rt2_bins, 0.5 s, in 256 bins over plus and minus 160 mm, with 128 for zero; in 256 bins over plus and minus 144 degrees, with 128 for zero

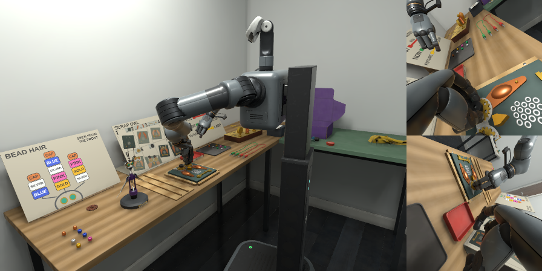R 520 -205 919, 44 1 -90, -8 100 -3, 29, tips 17 15 108, 27 77 109, 6 44 74, -13 40 67. L 453 74 853, 1 0 -100, -6 100 0, 16, tips 17 -32 123, 25 -65 124, 6 -64 124, -13 -42 57. Base. Camera -273 1169 1378, 47 -84 -28, -88 -48 -4

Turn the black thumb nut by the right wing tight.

0 128 128 128 128 128 128 179 128 128 128 128 128 128 128 128 128 128 128 128 129 128 129 128 128 97 252 128 128 128 128 128 128 128 128 128 128 128 128 128 128 128
